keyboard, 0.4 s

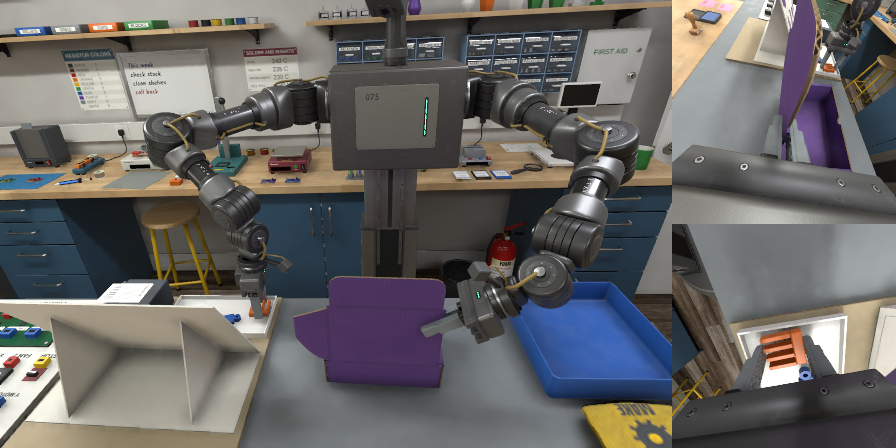R -224 633 759, 0 100 -1, 0 -1 -100, 51. L 145 497 521, -83 54 13, 15 0 99, 7. Base. Camera 673, -2 47 88, 100 5 0

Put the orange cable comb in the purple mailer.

R> d22 r63 s13 x5 L> x7
